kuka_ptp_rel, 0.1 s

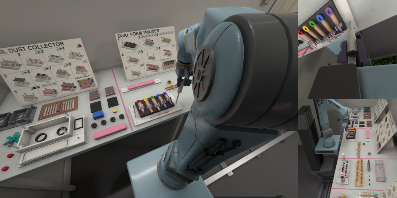R joints 49 -8 19 119 -20 81 -39, 327 -135 160, 0 0 -100, -26 -97 0, 21. Torso joints 296. Base. Camera 12 154 502, 61 -26 -75, -38 -92 0

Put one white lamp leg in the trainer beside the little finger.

PTP_REL {A1 -0.06, A2 0.26, A3 0.05, A4 0.72, A5 0.37, A6 -1.19, A7 0.54}
GRIP(11.0)
